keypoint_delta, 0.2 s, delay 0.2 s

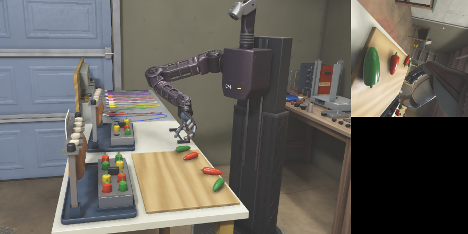R 33 443 1308, -53 50 -68, 79 2 -61, 35, tips 13 15 105, 20 63 106, 5 63 106, -9 33 56, -18 33 50. Base. Camera 535, 1 27 96, 100 -2 0

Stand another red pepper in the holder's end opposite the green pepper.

R545499458510544547490540539t500500500i500501500m500500500r500500500l500500500 B500500500
